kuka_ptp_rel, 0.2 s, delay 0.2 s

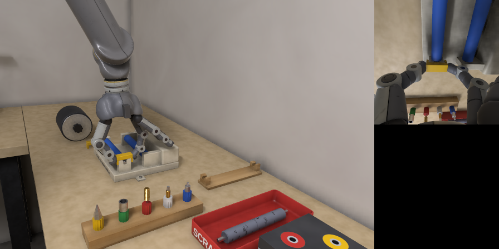R joints 18 38 -18 115 14 30 -4, 475 -278 871, 4 -6 -100, 58 -81 7, 37, tips 0 -31 175, 30 126 155, 0 29 177, -30 126 155. Torso joints 800. Base. Camera -195 -474 1175, 95 4 -30, 6 -100 5

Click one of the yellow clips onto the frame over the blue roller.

PTP_REL {A1 -0.09, A2 -0.35, A3 -0.14, A4 0.18, A5 -0.14, A6 0.17, A7 -0.01}
GRIP(22.3)
